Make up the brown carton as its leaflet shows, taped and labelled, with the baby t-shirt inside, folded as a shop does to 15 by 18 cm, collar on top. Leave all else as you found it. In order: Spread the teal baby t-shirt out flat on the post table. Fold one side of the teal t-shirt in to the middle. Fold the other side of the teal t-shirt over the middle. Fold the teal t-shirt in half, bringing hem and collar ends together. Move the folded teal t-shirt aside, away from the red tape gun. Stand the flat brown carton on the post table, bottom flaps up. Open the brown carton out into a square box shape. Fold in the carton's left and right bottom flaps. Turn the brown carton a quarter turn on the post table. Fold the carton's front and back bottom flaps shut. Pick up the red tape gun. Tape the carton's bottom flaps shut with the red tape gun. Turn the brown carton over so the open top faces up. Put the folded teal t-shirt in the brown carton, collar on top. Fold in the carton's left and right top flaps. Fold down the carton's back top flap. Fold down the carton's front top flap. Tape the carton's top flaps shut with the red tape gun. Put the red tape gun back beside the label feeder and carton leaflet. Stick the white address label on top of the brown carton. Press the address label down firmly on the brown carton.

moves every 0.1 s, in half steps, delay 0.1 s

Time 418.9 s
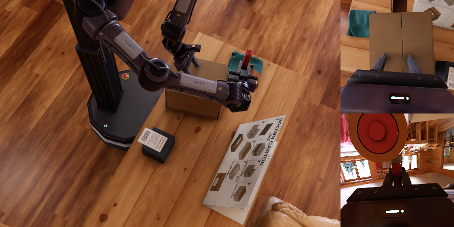C565 R580819455522526594403497524022e490764410 L532855465547586483466500406058e532752529

R508510499502500506500
R507508502502500506500
R505506502502500506500
R503506501499500504500
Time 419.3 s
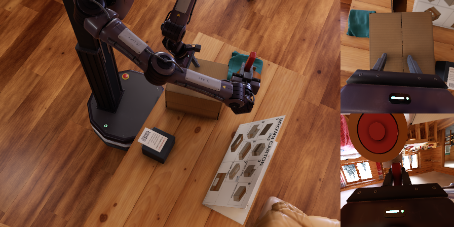C565 R583821455521525594403492524022e496765418 L532855465547586483466500406058e532752529

R501502502499500503500
hold
R495498504
R491496505
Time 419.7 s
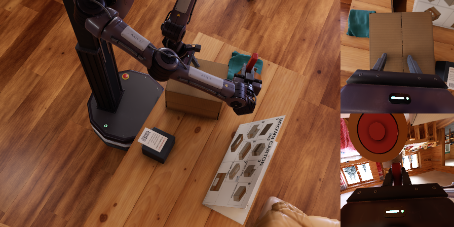C565 R584822454520526594403490524022e497765420 L532855465547586483466500406058e532752529

R489496506
R491496503
R489496504
R489496506
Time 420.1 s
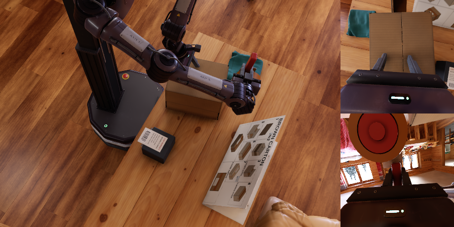C565 R583822455521526594403490524022e496765418 L532855465547586483466500406058e532752529

R487496506
R487496506
R487496506501500504500
R487496506
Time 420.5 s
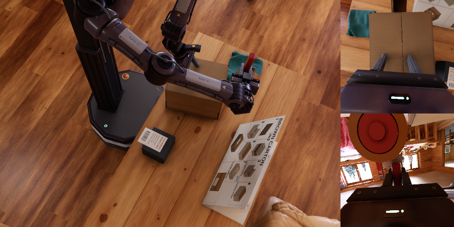C565 R582822455521526594403492524022e494765416 L532855465547586483466500406058e532752529

hold
R489498506
R489498506
hold
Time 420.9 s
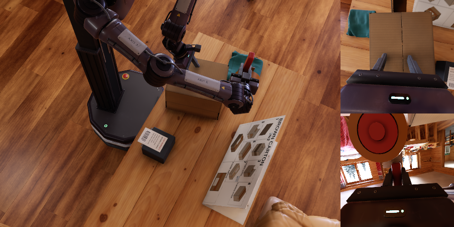C565 R581822455521526594403493524022e493765415 L532855465547586483466500406058e532752529

R491498505503500508500
hold
hold
R490494508
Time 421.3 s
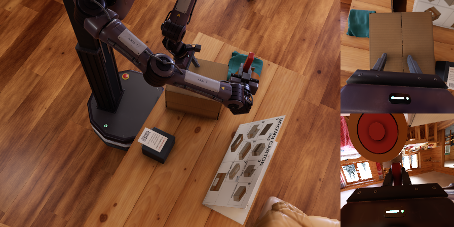C565 R581822455521526594403493524022e494765415 L532855465547586483466500406058e532752529

R489492506
R489488506
R489486506
R489482506502500506500
